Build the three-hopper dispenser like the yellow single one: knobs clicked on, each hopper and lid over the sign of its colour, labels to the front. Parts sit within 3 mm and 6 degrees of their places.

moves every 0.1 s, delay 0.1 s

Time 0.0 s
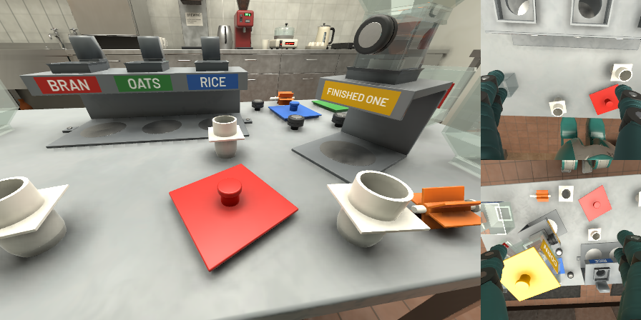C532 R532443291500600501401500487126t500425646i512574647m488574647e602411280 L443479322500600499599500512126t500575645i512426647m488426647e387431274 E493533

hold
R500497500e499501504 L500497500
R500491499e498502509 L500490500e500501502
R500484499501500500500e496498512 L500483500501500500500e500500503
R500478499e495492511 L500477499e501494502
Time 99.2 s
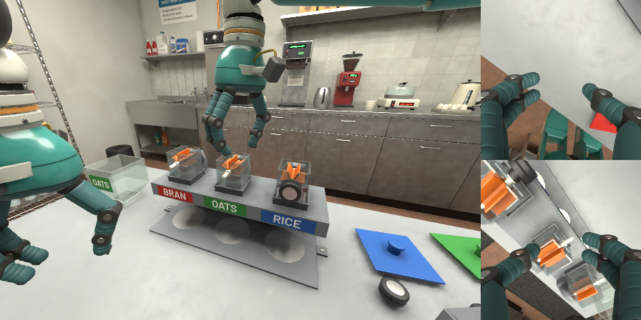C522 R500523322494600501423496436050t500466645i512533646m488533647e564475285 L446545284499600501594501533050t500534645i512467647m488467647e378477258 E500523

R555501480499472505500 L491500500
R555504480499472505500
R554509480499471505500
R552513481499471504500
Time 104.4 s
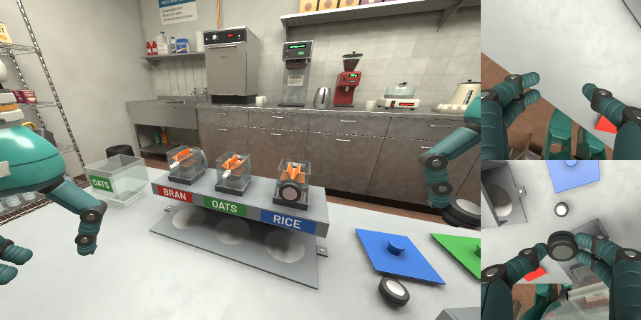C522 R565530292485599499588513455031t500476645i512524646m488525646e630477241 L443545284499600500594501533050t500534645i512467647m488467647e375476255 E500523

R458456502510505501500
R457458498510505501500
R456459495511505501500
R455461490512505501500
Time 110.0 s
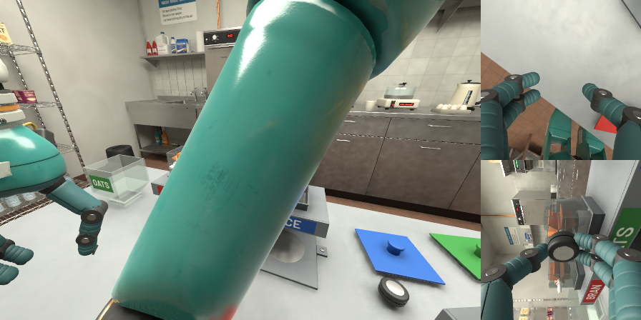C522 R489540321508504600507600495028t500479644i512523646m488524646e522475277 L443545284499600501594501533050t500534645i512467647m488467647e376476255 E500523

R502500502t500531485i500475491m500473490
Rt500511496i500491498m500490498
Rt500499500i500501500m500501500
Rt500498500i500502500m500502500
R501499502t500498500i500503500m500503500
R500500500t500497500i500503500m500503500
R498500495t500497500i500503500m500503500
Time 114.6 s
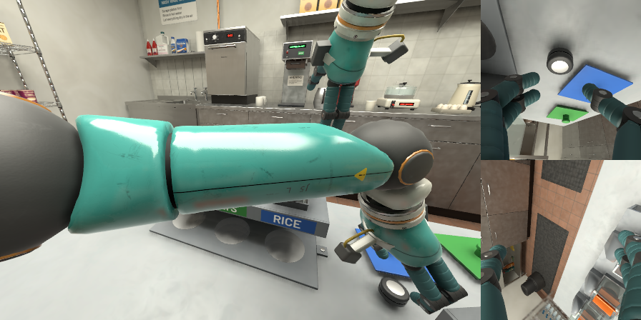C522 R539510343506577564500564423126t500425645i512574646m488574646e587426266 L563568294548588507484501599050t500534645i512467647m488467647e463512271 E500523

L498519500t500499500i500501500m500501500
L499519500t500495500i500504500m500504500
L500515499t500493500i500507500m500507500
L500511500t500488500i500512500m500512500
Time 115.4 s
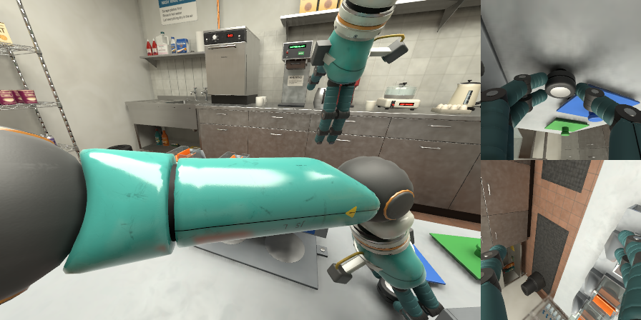C522 R539510343506577564500564423126t500425645i512574646m488574646e587426267 L562578294548587508483501599032t500526646i512476647m488476647e464516268 E500523

L500498500
L500493500t500492498i500506498m500507498
L501485501
L500478501i500506499
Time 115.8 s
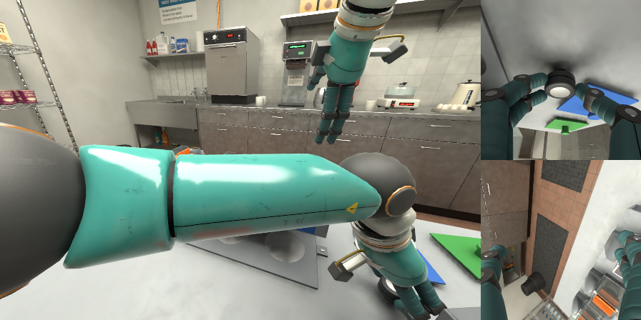C522 R539510343506577564500564423126t500425645i512574646m488574646e587426267 L562576294548588508483501599031t500525645i512477646m488476646e463516268 E500523

L493474502502506503500
L481474505505516508500
L469476502507524513500
L459477494509528515500
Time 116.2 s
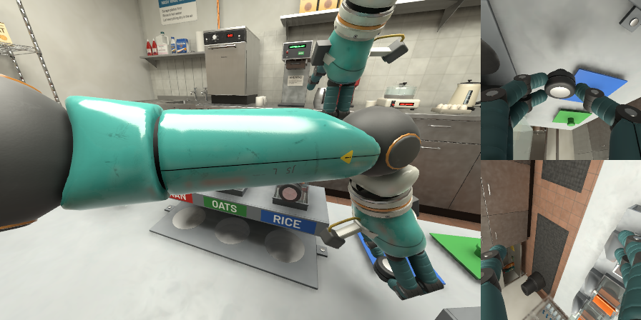C522 R539510343506577564500564423126t500425645i512574646m488574646e587426266 L556565296542591505499495600031t500525645i512477646m488476646e461509273 E500523

L452480489509529515500
L448483487509529516500
L446488490509528516500
L445492496508528515500
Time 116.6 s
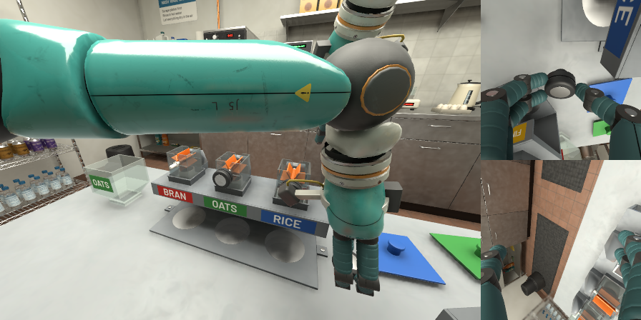C522 R539510343506577564500564423126t500425645i512574646m488574646e587426267 L535557291522597505543485589031t500525645i512477647m488476646e449499280 E500523

L444494501508527515500
L443496505508526515500
L444496508508526515500
L445496510508527515500
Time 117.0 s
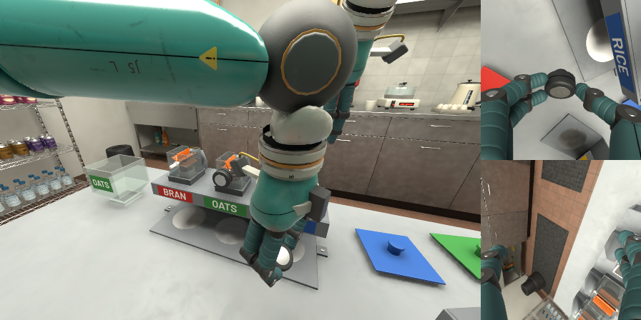C522 R539510343506577564500564423126t500425645i512574646m488574646e587426266 L510554292504599513577489562031t500525645i512477647m488476646e435489284 E500523

L445494510508527515500
L445493511508527515500
L446491511508528515500
L448490510508528515500e465473491
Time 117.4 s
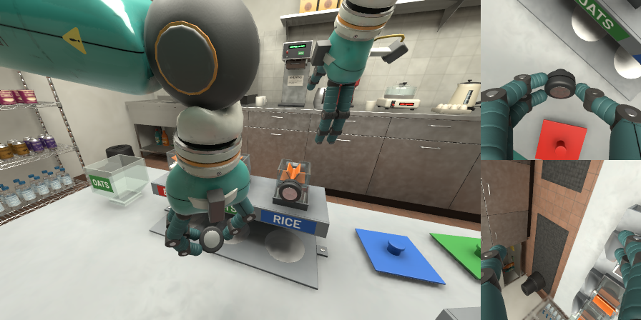C522 R539510343506577564500564423126t500425645i512574646m488574646e587426266 L485552298490596527597503524031t500525645i512477647m488476646e420480283 E500523

L453489509508525514500e468474489
L460490508507522512500e471479488
L468492506506518510500
R500501500499500500500 L476493504504513508500
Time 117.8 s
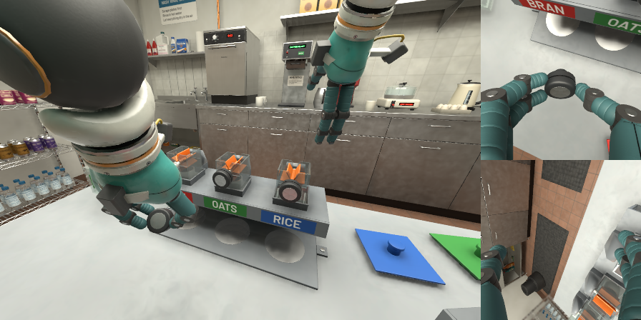C522 R539510343506577564500564423126t500425645i512574646m488574646e587426266 L465547302485589542597521489031t500525645i512477647m488476646e405469278 E500523

L485495503502508505500
L494498501501504502500
hold
hold
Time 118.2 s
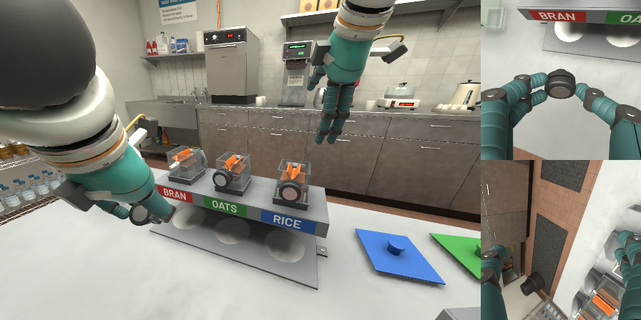C522 R539510343506577563500563422126t500425645i512574646m488574646e587426267 L460545303485587547594527479031t500525645i512477647m488476646e399466275 E500523

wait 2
B500503498
B499507495
B499512493
B498516491
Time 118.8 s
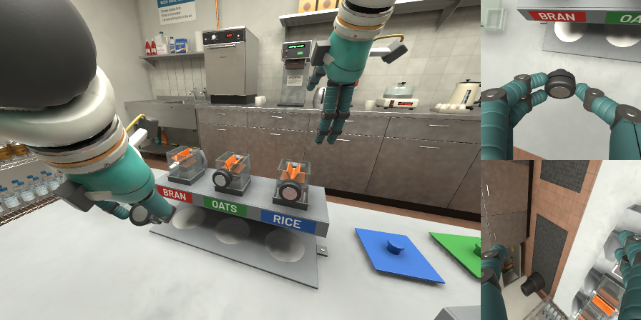C522 R539510343506577563500563422126t500425645i512574646m488574646e586426266 L460545303485587547594527480031t500525645i512477647m488476646e399466275 E500523

R499499500 B498519488
B498522486
B498525484
B497528483
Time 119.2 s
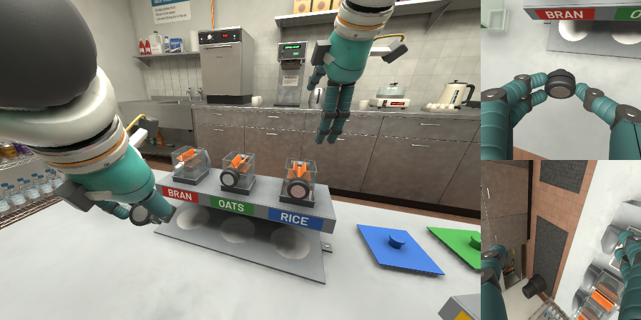C522 R539510343506577563500563422126t500425645i512574646m488574646e586426267 L460545303485587547594527480031t500525645i512477647m488476646e399466275 E500523

B497531481
B497533479
B497534478
B497536478
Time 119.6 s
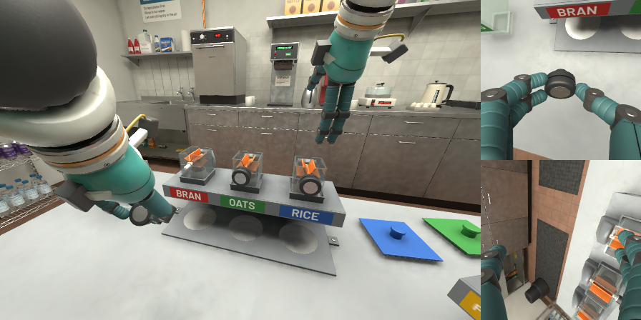C522 R539510343506577563500563422126t500425645i512574646m488574646e587426267 L460545303485587547594527480031t500525645i512477647m488476646e399466275 E500523

B497537477
B496538476
B496538476
B497538476
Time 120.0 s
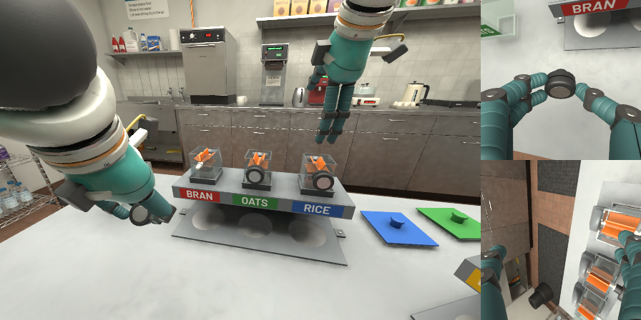C522 R539510343506577563500563422126t500425645i512574646m488574646e587426266 L460545303485587547594527480031t500525645i512477647m488476646e399466275 E500523

B497537477
B497536477
B497535478
B497533479
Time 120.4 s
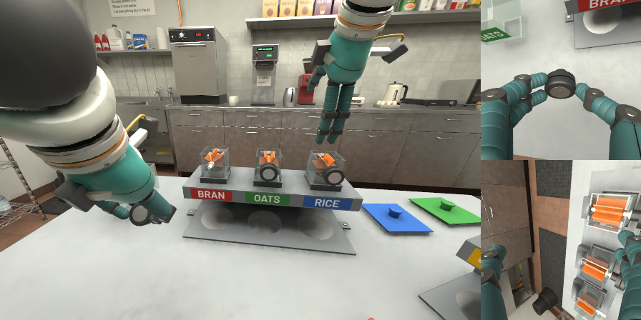C522 R539510343506577563500563422126t500425645i512574646m488574646e587426266 L460545303485587547594527480031t500525645i512477647m488476646e400466275 E500523

B497531481
B497529482
B497526484
B498523486
